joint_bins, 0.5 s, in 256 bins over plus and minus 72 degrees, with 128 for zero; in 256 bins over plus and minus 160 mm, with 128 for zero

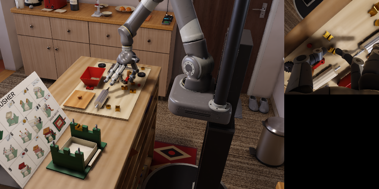R joints 36 23 12 121 -9 51 -93, 448 -144 72, -7 18 -98, 63 77 10, 25, tips 0 -28 175, 30 124 158, 0 21 176, -30 124 158. Torso joints 798. Base. Camera 37 1229 877, 19 -82 -53, -97 -25 4

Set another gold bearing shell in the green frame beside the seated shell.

135 120 139 143 121 113 87 50 128 126 129 128 130 126 128 134 130 128 129 127 128 128 128 128
